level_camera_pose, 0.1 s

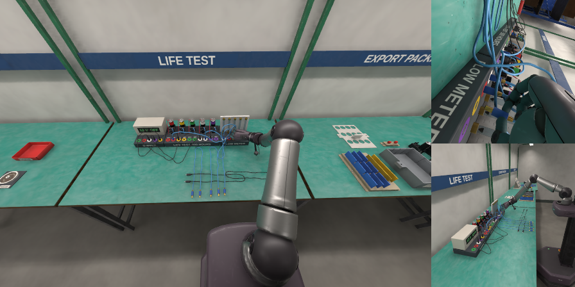R 134 698 731, -23 39 89, -97 -8 -22, 1, tips 19 36 106, 18 58 107, 6 45 63, -10 43 55, -22 42 50. Base. Camera 785, 0 74 67, 100 0 0
R533675433477539589403492478001t500500500i500500500m500500500r500500500l500500500 B500500500

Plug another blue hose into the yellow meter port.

R534677432479534592402497478000t501509496i501493496
